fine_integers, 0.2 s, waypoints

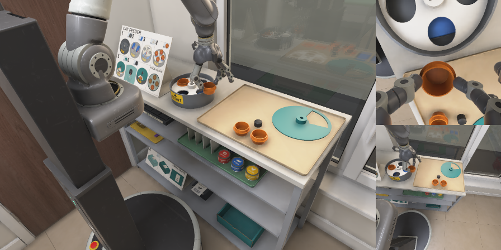R 498 -81 137, 2 -1 -100, 93 -36 3, 48, tips 0 -38 176, 30 95 176, 0 34 178, -30 94 177. Base. Camera -212 -649 649, 54 56 -63, 66 -75 -9
49754,-8133,13709,25681,17682,185,4846,0,-3777,17577,3034,9505,17608,0,3400,17796,-3034,9421,17654,0,0,0

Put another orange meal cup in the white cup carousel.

51628,-3933,13999,25834,17456,180,3303,0,-2925,17454,3034,9493,17617,0,2100,17496,-3034,9411,17662,4,1,2
